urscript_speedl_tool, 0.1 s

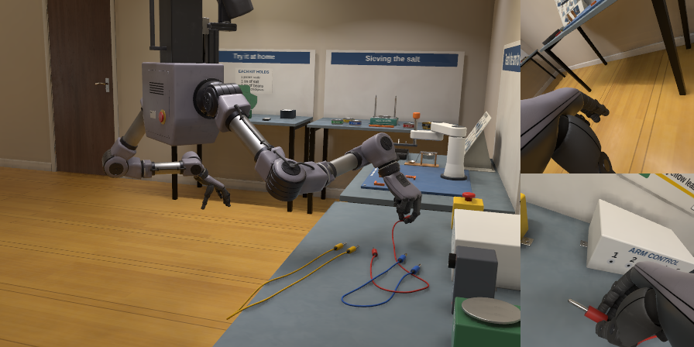R 438 448 1582, 1 98 17, 70 11 -70, 7, tips 14 36 124, 22 60 126, 5 57 125, -12 43 56, -28 39 51. L -179 613 2296, 0 100 0, -86 0 -51, 96, tips 15 12 123, 26 -105 124, 5 -106 125, -16 -106 122, -40 -102 103. Base. Camera 1301, 0 20 98, 100 -2 0

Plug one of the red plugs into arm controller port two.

speedl(in_tool([-0.106, 0.098, -0.045, -0.01, 0.09, 0.70]), a=5) # right
rq_move(255) # right
set_thumb([0.000, 0.000, 0.000]) # right
set_index([0.000, 0.000, 0.000]) # right
set_middle([0.000, 0.000, 0.000]) # right
set_ring([0.000, 0.000, 0.000]) # right
set_little([0.000, 0.000, 0.000]) # right
speedl(in_tool([0.000, 0.000, 0.000, 0.00, 0.00, 0.00]), a=5) # left
rq_move(0) # left
set_thumb([0.000, 0.000, 0.000]) # left
set_index([0.000, 0.000, 0.000]) # left
set_middle([0.000, 0.000, 0.000]) # left
set_ring([0.000, 0.000, 0.000]) # left
set_little([0.000, 0.000, 0.000]) # left
set_base([0.000, 0.000, 0.00])
